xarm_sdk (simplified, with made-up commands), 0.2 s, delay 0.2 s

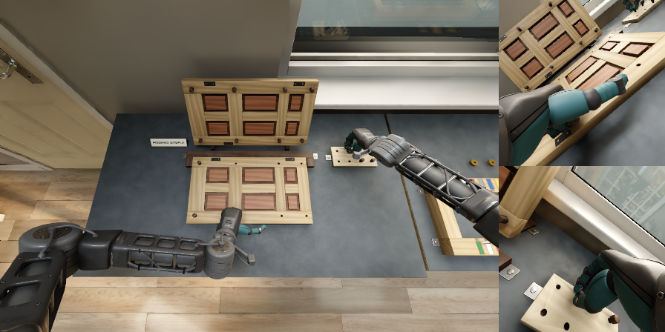R 583 -389 39, 0 0 -100, 100 0 0, 5, tips 16 35 124, 23 53 125, 7 57 126, -10 43 56. L 305 47 18, 3 0 -100, -99 13 -3, 0, tips 109 -41 66, 20 -42 64, 3 -40 63, -10 -38 58. Base. Head 0 69. Camera 217 0 785, 36 0 -93, 0 -100 0
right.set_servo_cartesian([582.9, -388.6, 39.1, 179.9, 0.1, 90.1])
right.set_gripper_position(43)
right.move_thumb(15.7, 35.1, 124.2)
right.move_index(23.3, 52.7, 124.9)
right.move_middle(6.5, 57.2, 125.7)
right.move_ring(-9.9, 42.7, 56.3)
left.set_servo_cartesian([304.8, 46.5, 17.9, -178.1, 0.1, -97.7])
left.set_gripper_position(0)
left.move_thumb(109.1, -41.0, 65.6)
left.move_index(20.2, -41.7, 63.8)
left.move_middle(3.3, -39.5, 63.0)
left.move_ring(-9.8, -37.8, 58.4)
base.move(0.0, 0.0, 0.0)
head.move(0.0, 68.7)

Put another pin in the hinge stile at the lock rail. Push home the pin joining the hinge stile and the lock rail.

right.set_servo_cartesian([580.1, -383.9, 68.0, 180.0, 0.1, 90.1])
right.set_gripper_position(0)
right.move_thumb(15.7, 46.1, 121.2)
right.move_index(22.5, 49.9, 123.9)
right.move_middle(5.7, 49.3, 122.6)
right.move_ring(-9.9, 42.2, 56.4)
left.set_servo_cartesian([298.0, 45.1, 7.1, -179.7, 0.2, -97.8])
left.move_thumb(109.2, -40.5, 65.8)
left.move_index(20.3, -41.2, 64.1)
left.move_middle(7.9, -43.4, 65.8)
left.move_ring(-9.8, -37.8, 58.5)
